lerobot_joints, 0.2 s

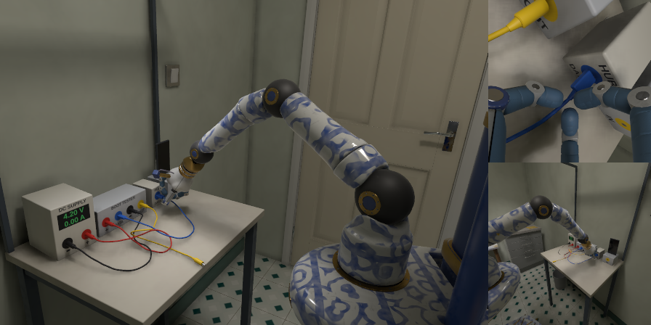R joints 45 57 14 78 -14 9 58, 647 -396 42, 55 -26 -79, -3 -96 30, 13, tips 0 -16 132, 12 7 131, -12 7 132. Torso joints 542. Base. Camera 288 668 564, 8 -94 -33, -99 -11 5
{"j1.pos": 45.3, "j2.pos": 56.9, "j3.pos": 14.4, "j4.pos": 78.2, "j5.pos": -14.0, "j6.pos": 9.2, "j7.pos": 58.1, "grip.pos": 9, "thumb_x.pos": 0.0, "thumb_y.pos": -15.8, "thumb_z.pos": 132.2, "index_x.pos": 11.9, "index_y.pos": 6.6, "index_z.pos": 131.3, "middle_x.pos": -11.9, "middle_y.pos": 7.1, "middle_z.pos": 131.6, "t1.pos": 542.0, "forward.pos": 0.0, "left.pos": 0.0, "turn_left.pos": 0.0}

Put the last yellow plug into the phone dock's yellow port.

{"j1.pos": 45.6, "j2.pos": 55.1, "j3.pos": 14.5, "j4.pos": 80.3, "j5.pos": -13.8, "j6.pos": 9.0, "j7.pos": 58.1, "grip.pos": 15, "thumb_x.pos": 0.0, "thumb_y.pos": -18.8, "thumb_z.pos": 132.2, "index_x.pos": 15.0, "index_y.pos": 8.2, "index_z.pos": 132.1, "middle_x.pos": -16.1, "middle_y.pos": 9.8, "middle_z.pos": 132.9, "t1.pos": 542.1, "forward.pos": 0.0, "left.pos": 0.0, "turn_left.pos": 0.0}
